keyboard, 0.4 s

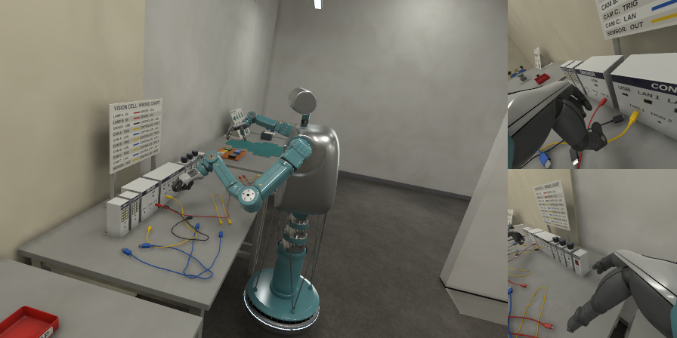R -52 462 2025, 9 74 -66, -99 0 -13, 96, tips 15 -12 123, 21 106 124, 4 106 125. L -267 592 1316, -33 93 17, 62 8 78, 17, tips 17 -24 106, 17 -69 108, 6 -43 74. Base. Camera 694, 5 31 95, 99 -14 0

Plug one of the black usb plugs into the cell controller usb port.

L> d4 r1 s2 e2
